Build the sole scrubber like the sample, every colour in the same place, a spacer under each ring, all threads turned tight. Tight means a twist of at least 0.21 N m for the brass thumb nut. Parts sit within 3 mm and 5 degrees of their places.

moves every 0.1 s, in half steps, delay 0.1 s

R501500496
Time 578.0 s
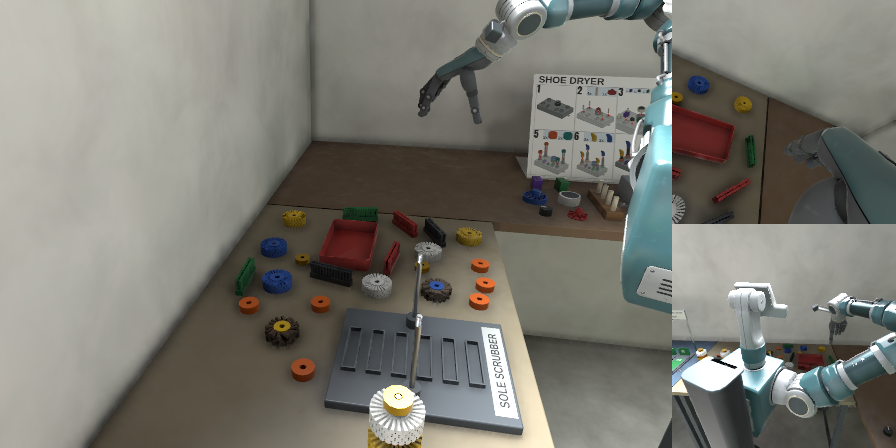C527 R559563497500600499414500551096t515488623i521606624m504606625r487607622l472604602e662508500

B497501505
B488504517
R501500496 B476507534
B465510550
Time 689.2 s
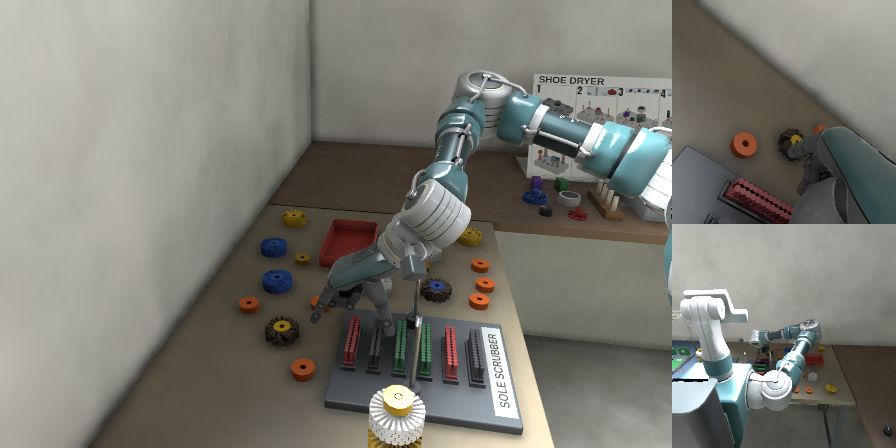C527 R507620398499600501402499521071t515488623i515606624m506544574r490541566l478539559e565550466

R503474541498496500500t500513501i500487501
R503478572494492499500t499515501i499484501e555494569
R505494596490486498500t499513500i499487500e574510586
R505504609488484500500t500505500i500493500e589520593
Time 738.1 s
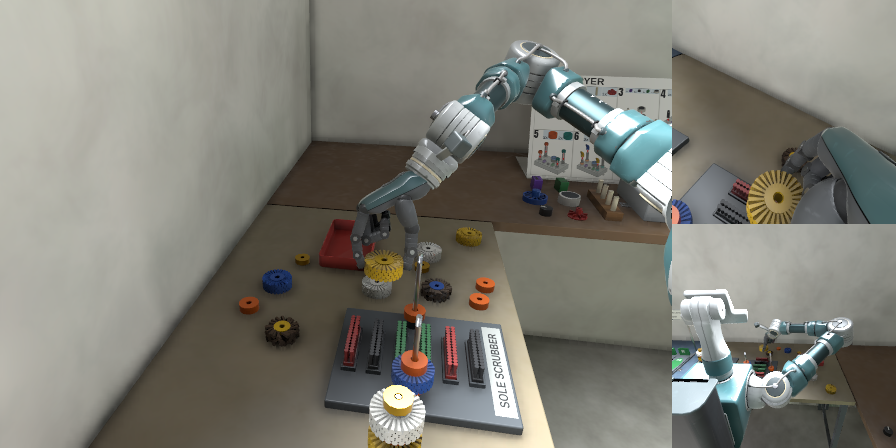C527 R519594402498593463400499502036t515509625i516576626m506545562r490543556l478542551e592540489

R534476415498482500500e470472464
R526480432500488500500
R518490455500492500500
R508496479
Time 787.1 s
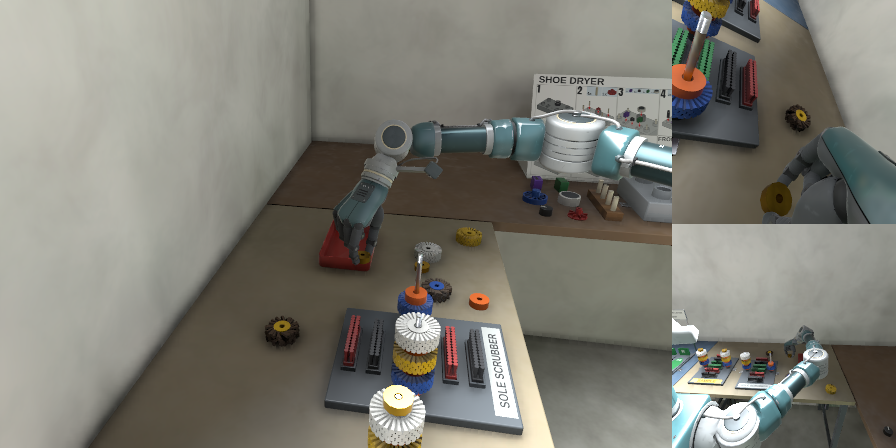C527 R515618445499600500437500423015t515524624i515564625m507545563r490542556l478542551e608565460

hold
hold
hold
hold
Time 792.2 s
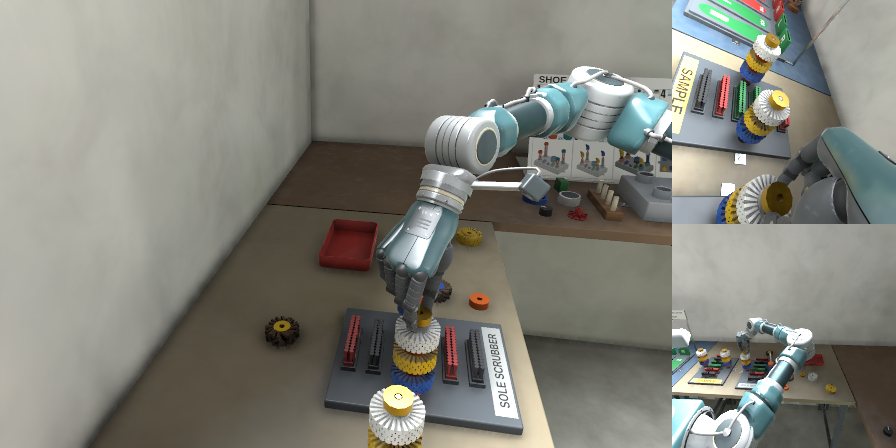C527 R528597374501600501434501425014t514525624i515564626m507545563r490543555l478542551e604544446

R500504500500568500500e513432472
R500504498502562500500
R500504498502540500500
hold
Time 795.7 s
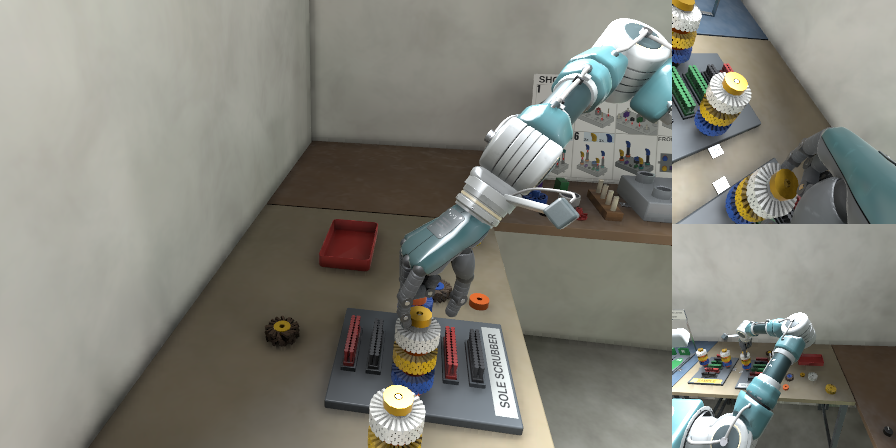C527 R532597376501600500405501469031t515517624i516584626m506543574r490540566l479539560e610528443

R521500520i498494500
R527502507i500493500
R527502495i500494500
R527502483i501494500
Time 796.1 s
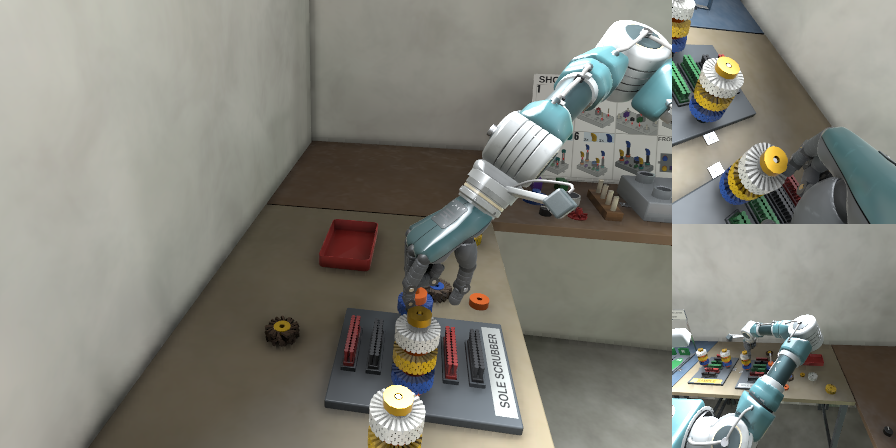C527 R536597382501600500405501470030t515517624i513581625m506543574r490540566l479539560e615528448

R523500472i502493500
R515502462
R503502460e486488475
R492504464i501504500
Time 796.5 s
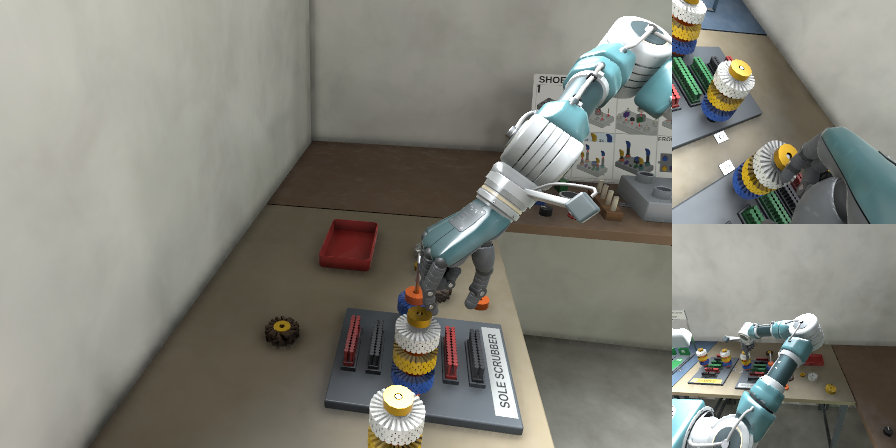C527 R539597377500600500405500470024t515517624i515569625m506543574r490540566l479539560e614526445

R483504473i501507500
R474504487i500509501
R471502501i499510501
R473502513i498510501
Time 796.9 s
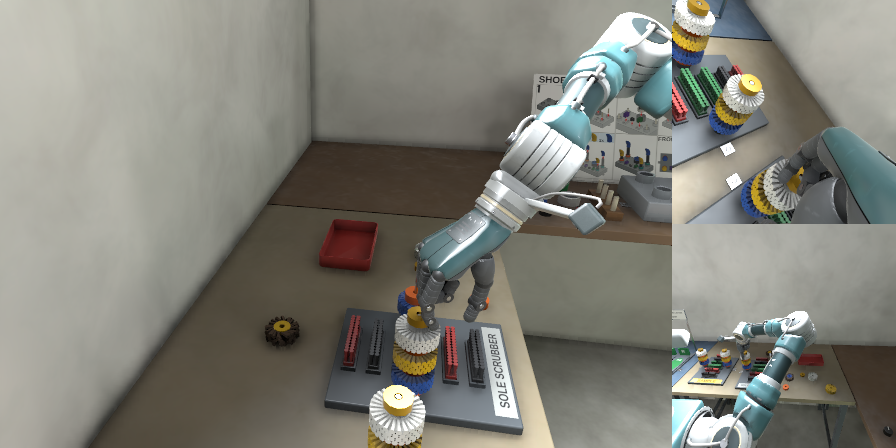C527 R536597372501600500405501469025t515517624i517571625m506543574r490540566l479539560e610527442

R477502524
R486502534i498506500
R498500534i497499500
R511500528i498495500
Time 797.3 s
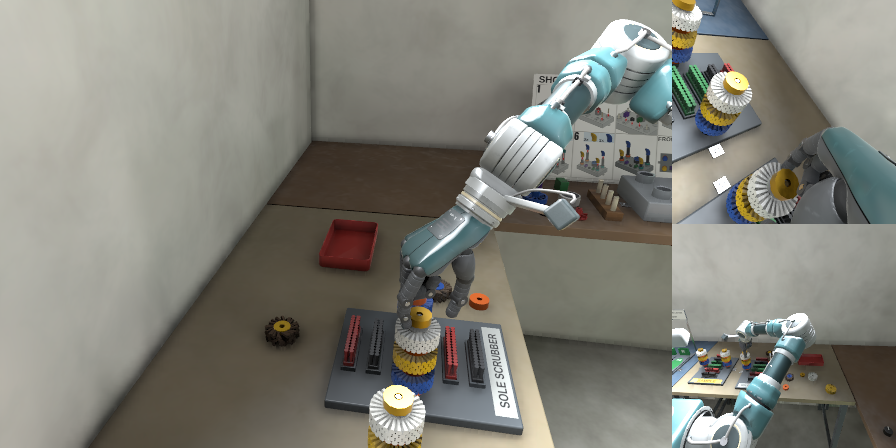C527 R532598376501600500405501469031t515517624i516584626m506543574r490540566l479539560e610529443

R521500520i499493500
R525500507i500493499e516492511
R527502495i501493499e513488504
R525502484
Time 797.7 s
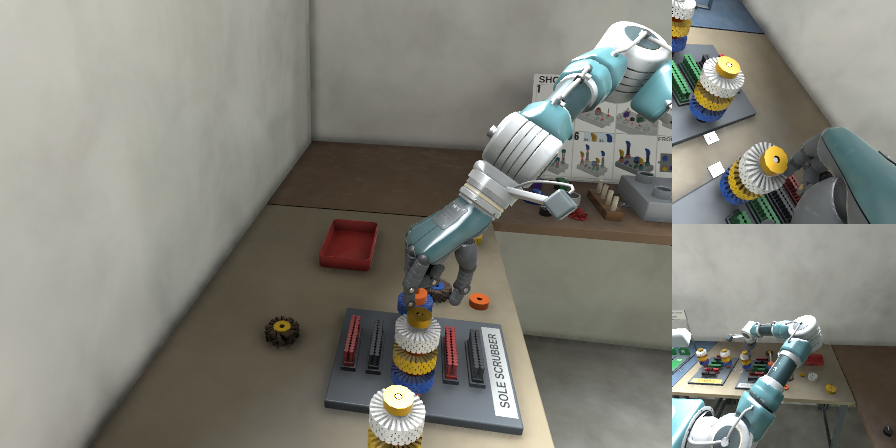C527 R535597382501600500405501470029t515517624i513580625m506543574r490540566l479539560e614529448

R523502472i502494500
R517502462
R503502458
R490504466i501504501
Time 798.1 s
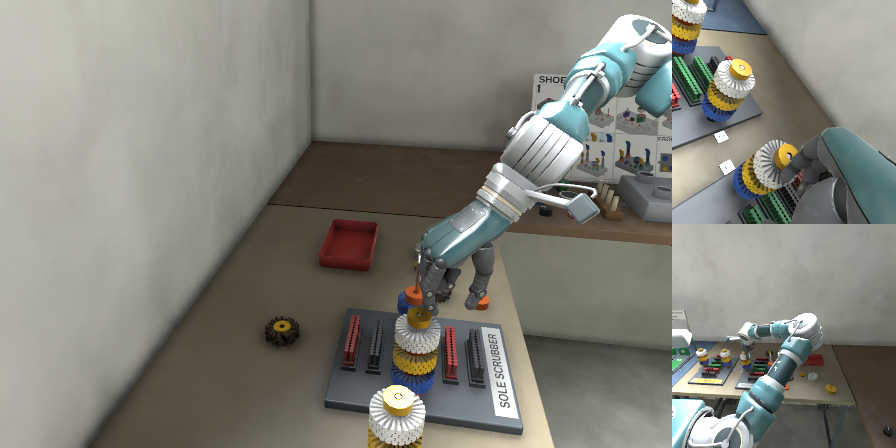C527 R540597377500600500405500470024t515517624i515569624m506543574r490540566l479539560e614526445

R482504474i500507501
R476504488i500509501
R472504499i499510501
R473502513i499510501
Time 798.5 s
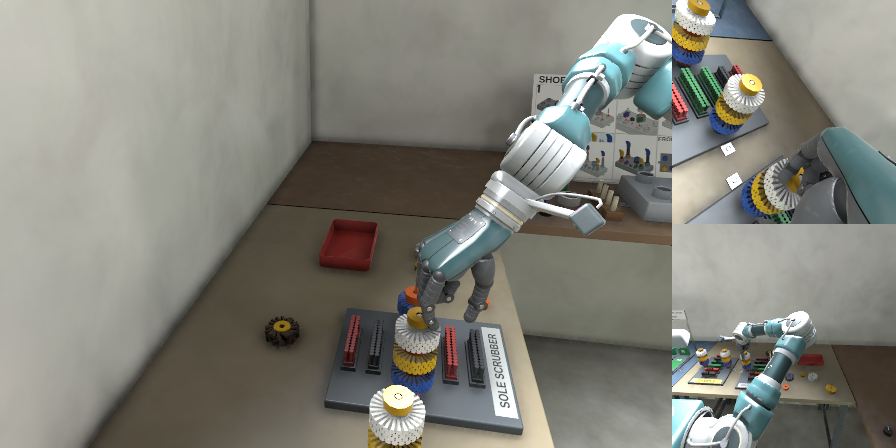C527 R537597372501600500405501469024t515517624i516570625m506543574r490540566l479539560e611527442

R474502522i498509501
R467502516i498506501e491504492
R465502500i498500500
R477500490i499497500
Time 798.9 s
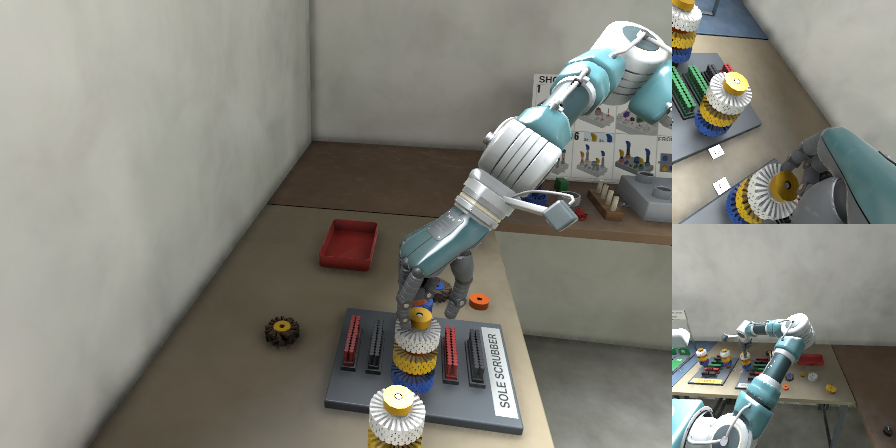C527 R529598375501600500405501469030t515517624i515582626m506543574r490540566l479539560e608529441

R493500493i500495499
hold
hold
Ri500499500
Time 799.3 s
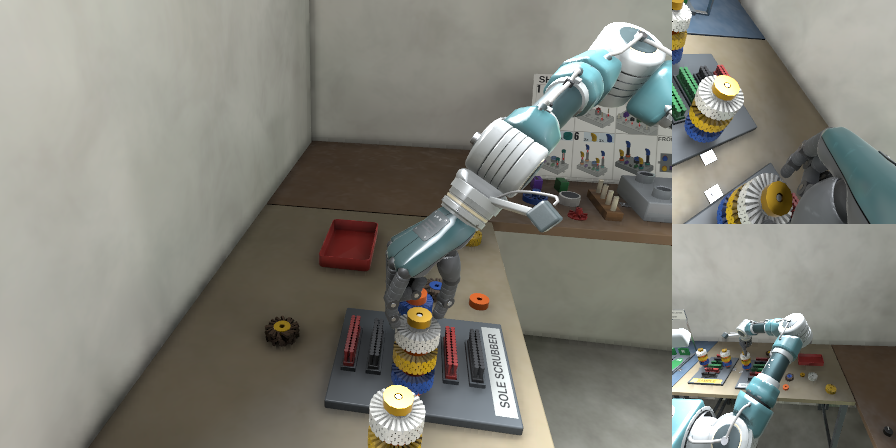C527 R528598374501600500405501469028t515517624i515577625m506543574r490540566l479539560e607529440

hold
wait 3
R520498502
R535496508
R529496517
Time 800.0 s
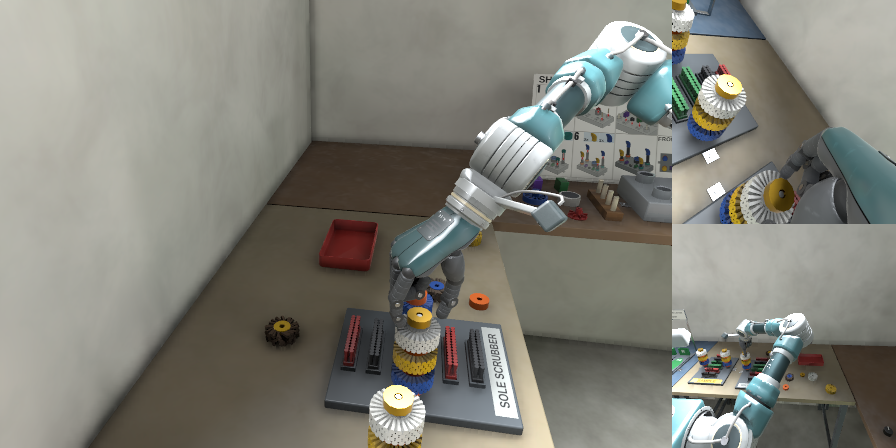C527 R530597375501600500405501469028t515517624i515577625m506543574r490540566l479539560e608529441

R514500525
R513504527i500492500
R520504522i500489500
R529502509i501488499
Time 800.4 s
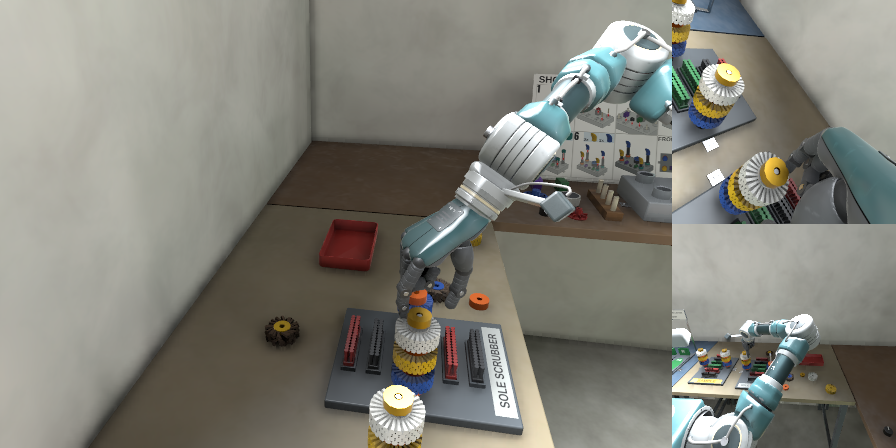C527 R533597380500600500405500470031t515517624i514584626m506543574r490540566l479539560e612529446

R531502495i502488499e513490506
R530502481i502489499
R524502470i502493500
R513504464
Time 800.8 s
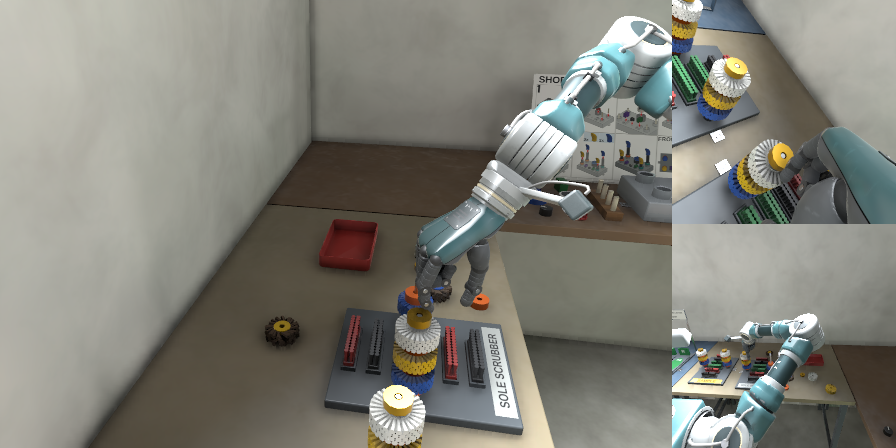C527 R539597379500600500405501470024t515517624i515569624m506543574r490540566l479539560e615527447

R502502464i501502500
R493502470i500504500
R483502479i499506501
R478502488i499505501
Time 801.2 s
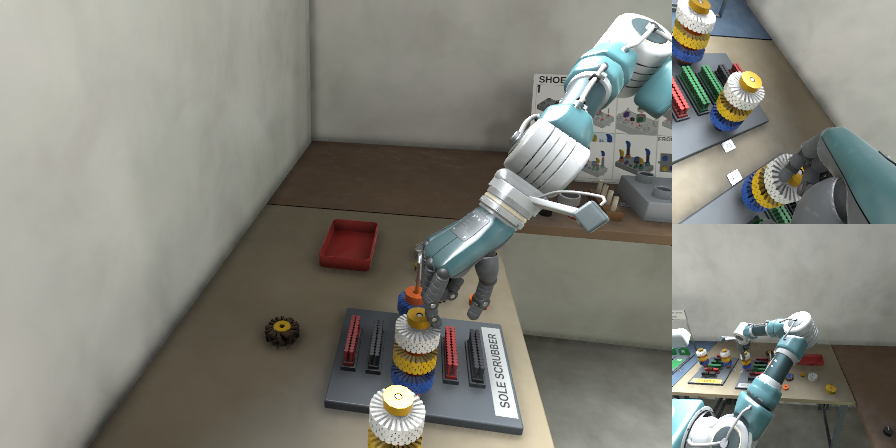C527 R538597373501600500405501469025t515517624i516571625m506543574r490540566l479539560e612526444

R476502500i499506501
R475502514i499507500
R477502524i498508500e501504504
R485502536i497507500
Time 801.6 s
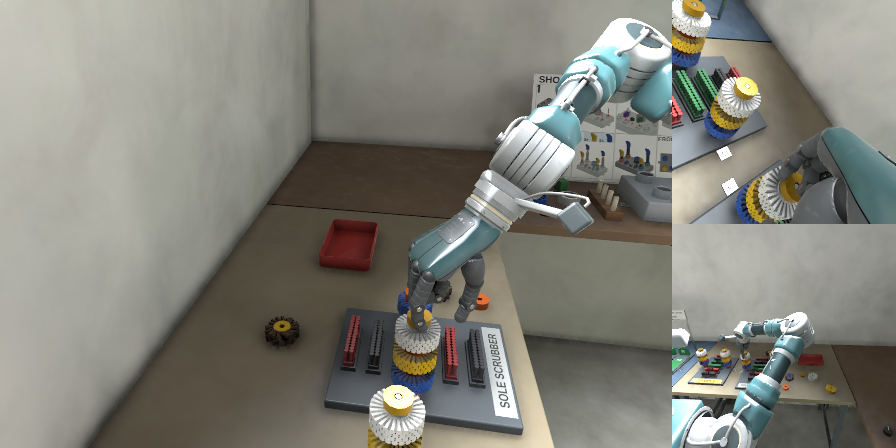C527 R534597372501600500405501468027t515517624i517576625m506543574r490540566l479539560e609528442

R497502538
R513502531i498496500
R522502522i499493500
R529500509i500491500
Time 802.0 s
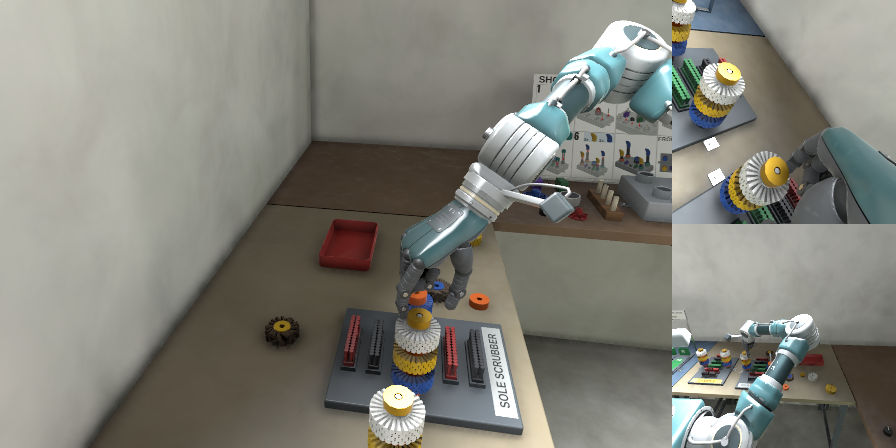C527 R533597380501600500405501469032t515517624i513585625m506543574r490540566l479539560e612529445

R531502497i501490500
R529502483i502489500
R525502472i502490499
R517502460i502493499
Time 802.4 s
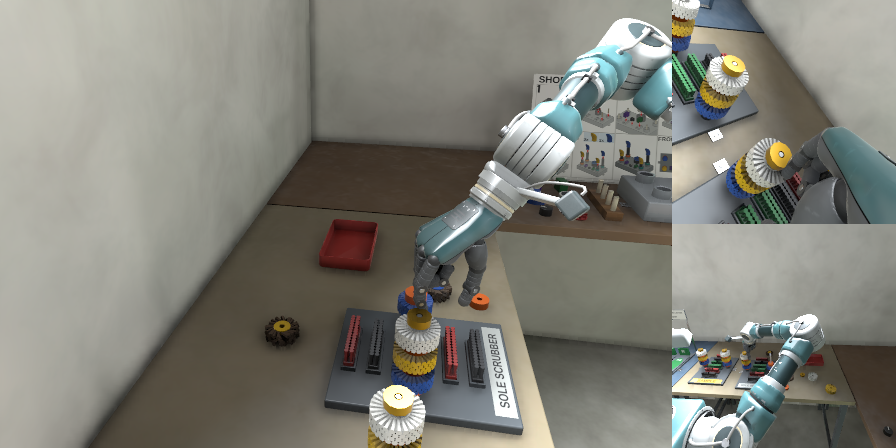C527 R538597381500600500404501471026t515517624i514575625m506543574r490540566l479539560e615528448

R505502460i501499500e486488477
R493504468i501503501
R484504477i500504501
R477502490i500505501
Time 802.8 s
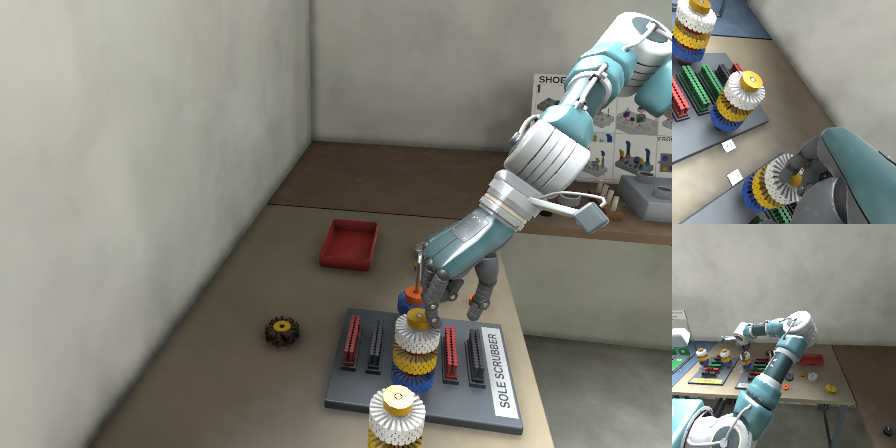C527 R538597373501600501405501469024t515517624i516570625m506543574r490540566l479539560e612526444

R474502499i499507501
R477500512i499506500
R478500520i498507500
R469500515i497506500
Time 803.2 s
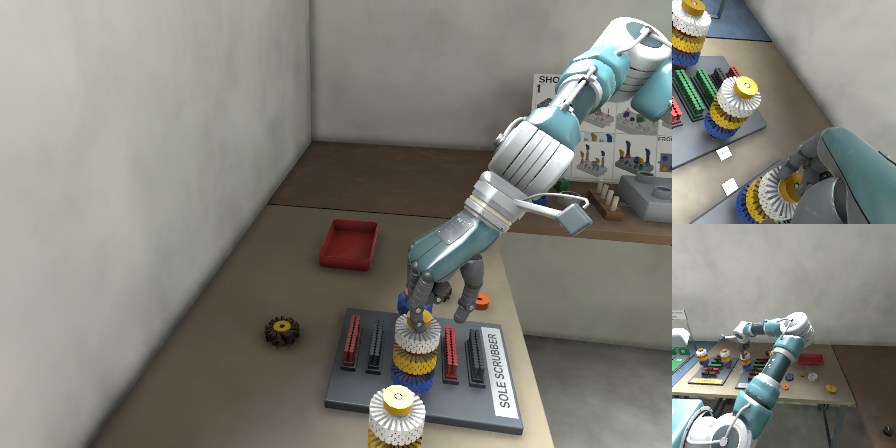C527 R533597373501600500405501468029t515517624i517579626m506543574r490540566l479539560e609528442

R465502502500496500500
R479502492500466500500i499498500e484544511
R496502491500436500500i500497500e483584536
R502500498500420500500i501497500e480618541
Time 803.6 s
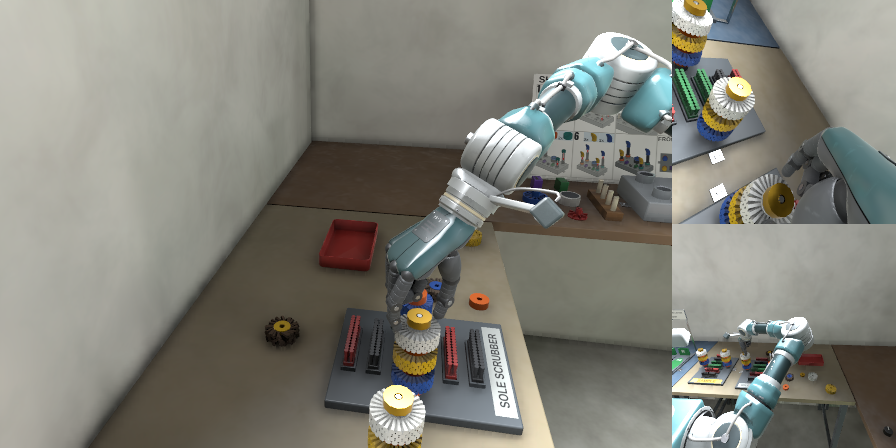C527 R528598374501600501411501454029t515517624i514579626m506543574r490540566l479539560e607533442

R502500500500414500500e476620522
R502502498500408500500
R505502495498404500500i500499500
R505500495498424502500
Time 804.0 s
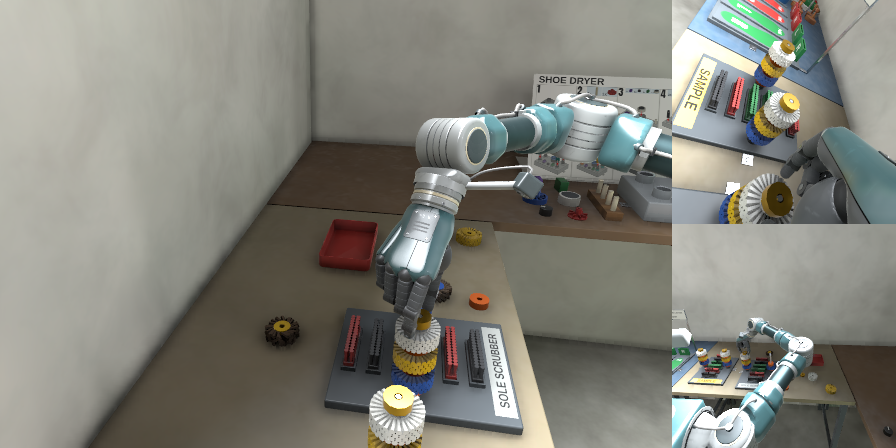C527 R528598374502600501464501407028t515517624i515577626m506543574r490540566l479539560e599558444

R503502496498460502500
R502500498
hold
hold
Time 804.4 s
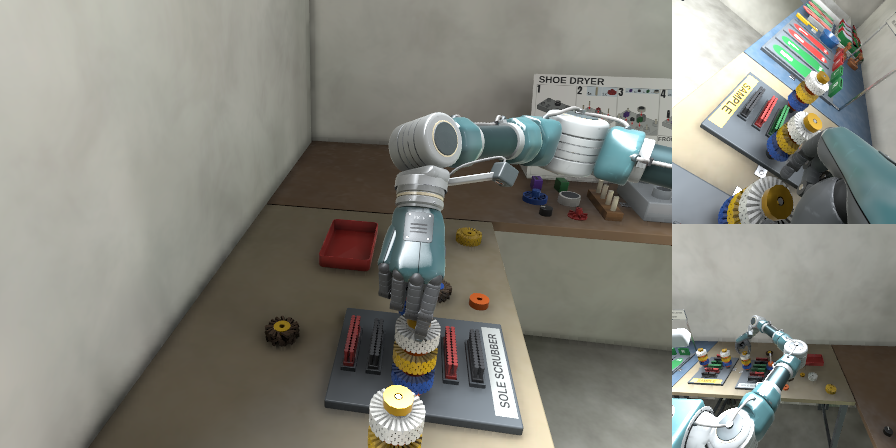C527 R528598374501600500480500402028t515517624i515577626m506543574r490540566l479539560e597560442

hold
R500500500502502500500t500503500i500497500
R500500502t500505500i500495500
R500500500500502500500i500495500
R500500498500504500500t500504500i500494500
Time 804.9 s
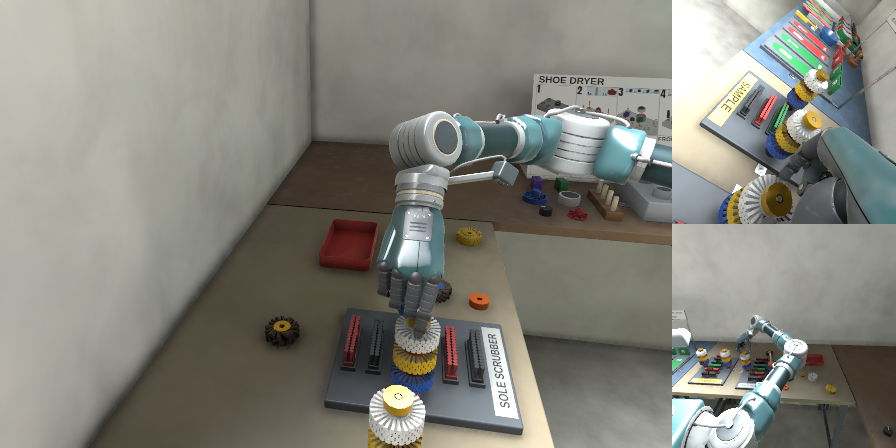C527 R528598374501600500479501402022t515521624i515573626m506543574r490540566l479539560e597560442

R502500498500506500500t500504500i500494500
R502500498502508500500t500504500i500494500
R502502498502512500500t500499500i500494500
R500502498500520502500t500504499i500495499
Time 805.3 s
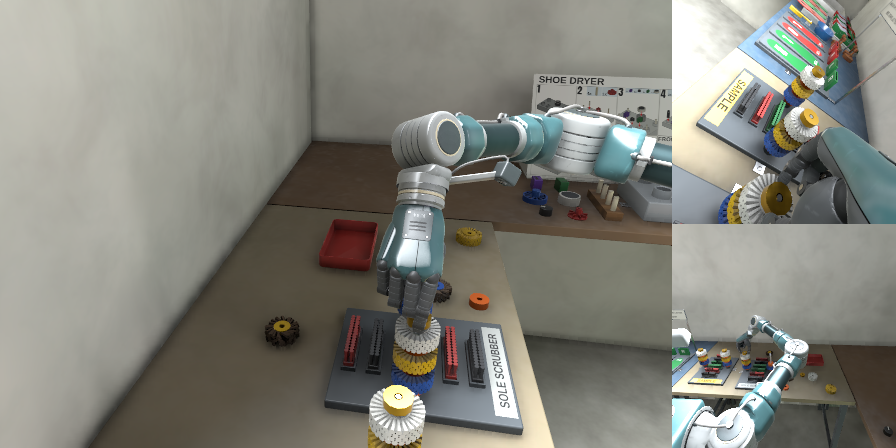C527 R528597374501600501473501404017t515523625i515567626m506543574r490540566l479539560e598559443

R500502498500532502500t501513497i501488496m500500498r500500498l500501498e513484517
R500502498500544500500t503522494i503481493m500500497r500500497l501500497
R502500498500550500500t503524493i503479492m500500497l501500497
R502500498500552500500m500500497r500500497l501501497
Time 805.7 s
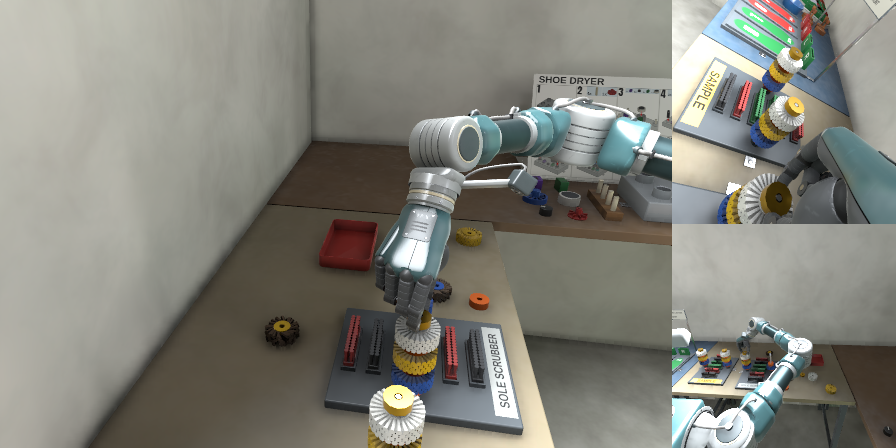C527 R528598374501600500451501413014t514525624i516565625m506544572r490540564l479539557e601557446

R502500498502552500500i503480493m500500497r500500497l501500498
R500500498502550500500m500500497r500500497l500500498e512462502
R500500500500550500500m500500497r500500497l500500498
R500500500500552502500
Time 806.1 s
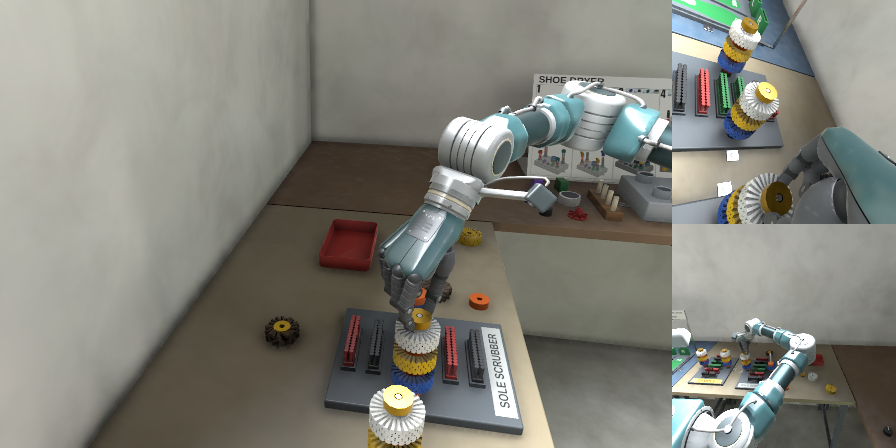C527 R528598374501600501423501436014t513525624i516565625m506544568r491540560l479539555e604550448

R500500498500552502500t505523493m500500497r500501497l500501498
R502500498502552500500
R500500498500552500500m500500497l500501498e496466479
R500500498500552500500m500501498r499501499
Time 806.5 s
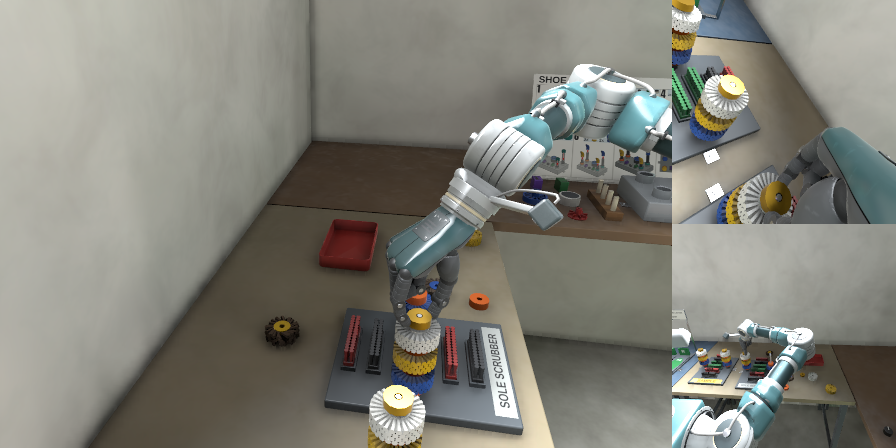C527 R528598374501600501405501469014t514525624i516565625m506544565r491541557l479541552e604544446

R502500498500552500500
R500500498502550500500
R502500498502550500500m500501499r500502499l500501500
R502500498500552500500e485480461
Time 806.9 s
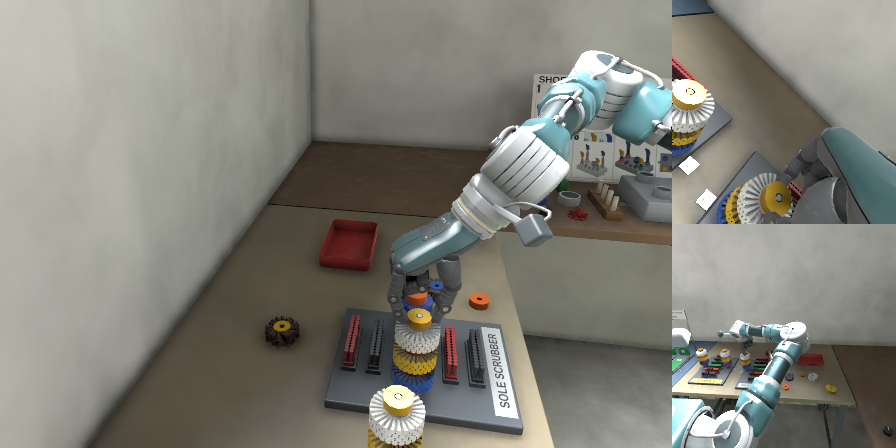C527 R527598375501600501400501505014t514525624i516564625m506545563r490542556l478541551e602539441

R502500498500552500500
R502500498502550500500
R502500498502550500500
R502500498500552500500
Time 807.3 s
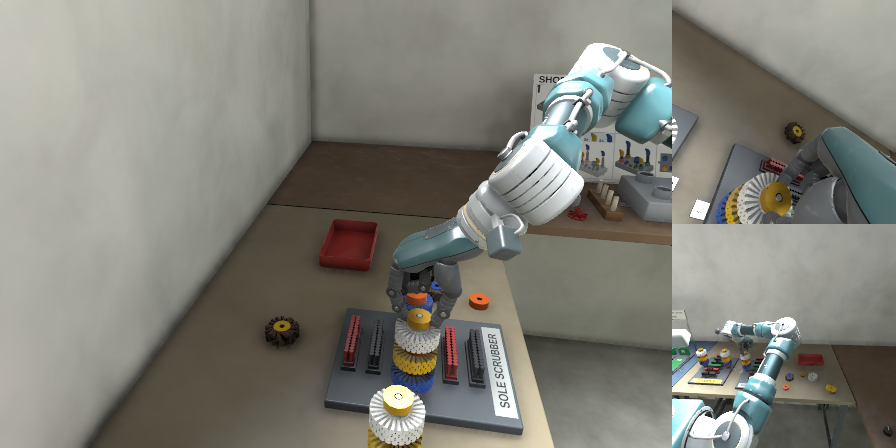C527 R528598375501600501409500541015t514525624i516564625m506545562r490543556l478542551e599536433

R502500498500552500500e482492454
R502500498500550500500
R502500498502550500500t509523493
R502500498502548500500
